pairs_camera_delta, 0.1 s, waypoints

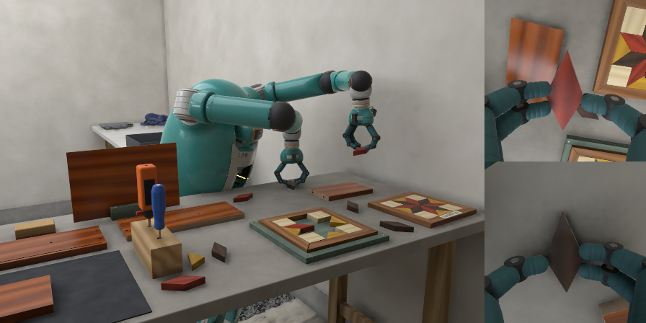R 196 90 1570, 2 98 20, 99 -4 9, 29, tips 0 -25 129, 12 21 130, -12 21 131. L 418 -44 1383, 10 95 28, 59 17 -79, 29, tips 0 24 130, 12 -22 132, -12 -22 132. Base. Camera 432, -1 -98 -21

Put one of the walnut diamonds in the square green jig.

R: position x=+0 y=-15 z=-3 rotation rx=+0.0 ry=+0.5 rz=+0.1 grip=-15 thumb thumb_x=+0 thumb_y=+13 thumb_z=-6 index index_x=+0 index_y=-11 index_z=-5 middle middle_x=+0 middle_y=-11 middle_z=-5 | L: position x=+0 y=+0 z=+0 rotation rx=+0.1 ry=-0.8 rz=-0.1 grip=-14 thumb thumb_x=+0 thumb_y=-14 thumb_z=-8 index index_x=+0 index_y=+12 index_z=-6 middle middle_x=+0 middle_y=+10 middle_z=-5 | base forward=-1 left=+0 turn_left=+0.0
